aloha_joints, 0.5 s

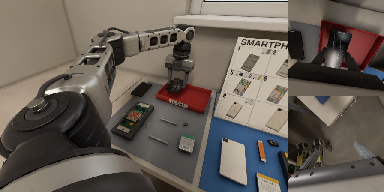R joints -46 86 74 122 103 -115 31, 283 -402 146, 0 0 -100, 0 -100 0, 110. L joints 100 67 -98 69 93 -93 33, 473 498 64, 0 0 -100, 52 -86 0, 59. Torso joints 243. Base. Head 62 34. Camera 82 78 373, 39 73 -56, 88 -47 0
[1.746, 1.162, -1.702, 1.197, 1.627, -1.627, 0.575, 0.54, -0.799, 1.496, 1.289, 2.134, 1.800, -2.009, 0.547, 1.00, 0.243, 0.000, 0.000, 0.000, 1.082, 0.600]

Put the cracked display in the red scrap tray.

[1.723, 1.159, -1.703, 1.200, 1.625, -1.600, 0.580, 0.45, -0.800, 1.496, 1.289, 2.134, 1.800, -2.008, 0.547, 1.00, 0.243, 0.000, 0.000, 0.000, 1.082, 0.600]
